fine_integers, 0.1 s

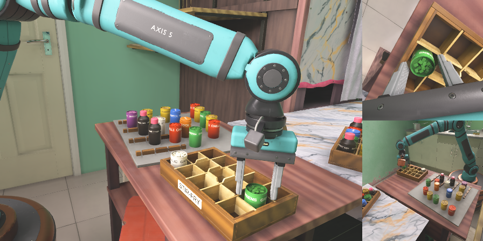R 672 -565 65, 0 0 -100, -75 66 0, 54. Camera 332 -891 347, 44 84 -31, 89 -46 2
67249,-56525,6537,12910,-28628,-12,5363

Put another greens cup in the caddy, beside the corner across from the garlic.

67409,-55594,9002,13157,-28509,-36,5363
